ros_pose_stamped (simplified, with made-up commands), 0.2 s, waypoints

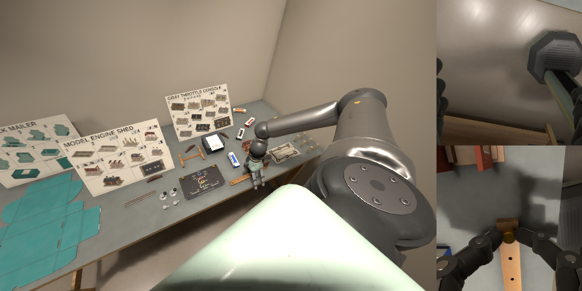R 357 -429 29, -1 -2 -100, -99 17 0, 11, tips 0 -15 145, 23 84 143, 0 13 147, -23 84 143. L 317 483 384, 0 0 -100, 0 -100 0, 126, tips 0 76 145, 23 -74 147, 0 -74 147, -23 -74 147. Base. Head -34 49. Camera 118 -45 740, 54 -37 -75, -57 -82 0
right_pose: {position: {x: 0.3574, y: -0.4288, z: 0.0291}, orientation: {x: 0.646, y: -0.763, z: 0.004, w: 0.008}}
right_gripper: {position: 0.0107}
right_thumb: {thumb_x: 0.0000, thumb_y: -0.0154, thumb_z: 0.1446}
right_index: {index_x: 0.0230, index_y: 0.0837, index_z: 0.1429}
right_middle: {middle_x: 0.0000, middle_y: 0.0130, middle_z: 0.1466}
right_ring: {ring_x: -0.0230, ring_y: 0.0837, ring_z: 0.1434}
left_pose: {position: {x: 0.3175, y: 0.4827, z: 0.3842}, orientation: {x: 1.000, y: 0.000, z: -0.001, w: 0.001}}
left_gripper: {position: 0.1261}
left_thumb: {thumb_x: 0.0000, thumb_y: 0.0757, thumb_z: 0.1449}
left_index: {index_x: 0.0230, index_y: -0.0741, index_z: 0.1465}
left_middle: {middle_x: 0.0000, middle_y: -0.0741, middle_z: 0.1465}
left_ring: {ring_x: -0.0230, ring_y: -0.0741, ring_z: 0.1465}
base: {forward: 0.0000, left: 0.0000, turn_left: 0.000}
head: {pan: -0.602, tilt: 0.851}

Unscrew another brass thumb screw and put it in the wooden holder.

right_pose: {position: {x: 0.3573, y: -0.4286, z: 0.0300}, orientation: {x: 0.648, y: -0.762, z: 0.006, w: 0.006}}
right_gripper: {position: 0.0174}
right_thumb: {thumb_x: 0.0000, thumb_y: -0.0192, thumb_z: 0.1447}
right_index: {index_x: 0.0230, index_y: 0.0865, index_z: 0.1412}
right_middle: {middle_x: 0.0000, middle_y: 0.0170, middle_z: 0.1466}
right_ring: {ring_x: -0.0230, ring_y: 0.0868, ring_z: 0.1412}
left_pose: {position: {x: 0.3172, y: 0.4824, z: 0.3843}, orientation: {x: 1.000, y: 0.000, z: -0.001, w: 0.001}}
base: {forward: 0.0002, left: 0.0002, turn_left: 0.000}
